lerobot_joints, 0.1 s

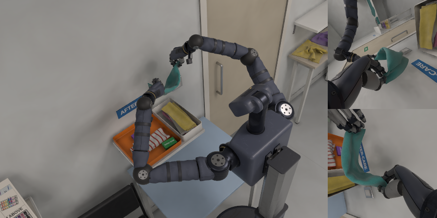R joints 122 16 -81 68 86 -82 12, 613 -32 730, 22 -19 -96, 79 61 6, 0, tips 16 41 123, 21 57 125, 4 55 125, -12 51 121, -27 53 110. L joints 96 59 -58 103 109 -53 -88, 575 177 729, 93 -24 -29, 28 95 10, 2, tips 15 -42 121, 21 -58 124, 4 -60 125, -13 -56 122, -28 -58 109. Torso joints 876. Base. Camera -460 776 1763, 60 -37 -71, -63 -77 -13
{"right_j1.pos": 121.6, "right_j2.pos": 16.3, "right_j3.pos": -80.8, "right_j4.pos": 68.1, "right_j5.pos": 86.5, "right_j6.pos": -82.3, "right_j7.pos": 12.1, "right_grip.pos": 0, "right_thumb_x.pos": 16.0, "right_thumb_y.pos": 41.4, "right_thumb_z.pos": 123.0, "right_index_x.pos": 21.2, "right_index_y.pos": 56.8, "right_index_z.pos": 125.0, "right_middle_x.pos": 4.2, "right_middle_y.pos": 54.9, "right_middle_z.pos": 125.2, "right_ring_x.pos": -12.4, "right_ring_y.pos": 50.7, "right_ring_z.pos": 121.5, "right_little_x.pos": -27.3, "right_little_y.pos": 53.2, "right_little_z.pos": 109.6, "left_j1.pos": 96.3, "left_j2.pos": 59.1, "left_j3.pos": -57.9, "left_j4.pos": 103.4, "left_j5.pos": 108.5, "left_j6.pos": -52.6, "left_j7.pos": -88.5, "left_grip.pos": 2, "left_thumb_x.pos": 15.4, "left_thumb_y.pos": -42.1, "left_thumb_z.pos": 121.4, "left_index_x.pos": 21.3, "left_index_y.pos": -57.6, "left_index_z.pos": 124.0, "left_middle_x.pos": 4.2, "left_middle_y.pos": -59.7, "left_middle_z.pos": 124.5, "left_ring_x.pos": -12.6, "left_ring_y.pos": -55.8, "left_ring_z.pos": 121.7, "left_little_x.pos": -27.9, "left_little_y.pos": -57.7, "left_little_z.pos": 109.1, "t1.pos": 876.3, "forward.pos": 0.0, "left.pos": 0.0, "turn_left.pos": 0.0}

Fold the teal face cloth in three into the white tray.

{"right_j1.pos": 124.8, "right_j2.pos": 14.4, "right_j3.pos": -83.7, "right_j4.pos": 68.0, "right_j5.pos": 84.6, "right_j6.pos": -82.4, "right_j7.pos": 8.5, "right_grip.pos": 0, "right_thumb_x.pos": 15.8, "right_thumb_y.pos": 47.9, "right_thumb_z.pos": 120.4, "right_index_x.pos": 20.7, "right_index_y.pos": 51.5, "right_index_z.pos": 123.1, "right_middle_x.pos": 4.4, "right_middle_y.pos": 53.6, "right_middle_z.pos": 124.3, "right_ring_x.pos": -12.4, "right_ring_y.pos": 50.6, "right_ring_z.pos": 121.5, "right_little_x.pos": -27.3, "right_little_y.pos": 53.1, "right_little_z.pos": 109.6, "left_j1.pos": 94.8, "left_j2.pos": 60.3, "left_j3.pos": -57.9, "left_j4.pos": 104.8, "left_j5.pos": 109.5, "left_j6.pos": -52.1, "left_j7.pos": -88.7, "left_grip.pos": 0, "left_thumb_x.pos": 16.1, "left_thumb_y.pos": -44.3, "left_thumb_z.pos": 120.7, "left_index_x.pos": 21.1, "left_index_y.pos": -55.3, "left_index_z.pos": 123.2, "left_middle_x.pos": 4.2, "left_middle_y.pos": -59.1, "left_middle_z.pos": 124.3, "left_ring_x.pos": -12.6, "left_ring_y.pos": -56.2, "left_ring_z.pos": 121.7, "left_little_x.pos": -27.9, "left_little_y.pos": -57.6, "left_little_z.pos": 109.2, "t1.pos": 874.6, "forward.pos": 0.0, "left.pos": 0.0, "turn_left.pos": 0.0}
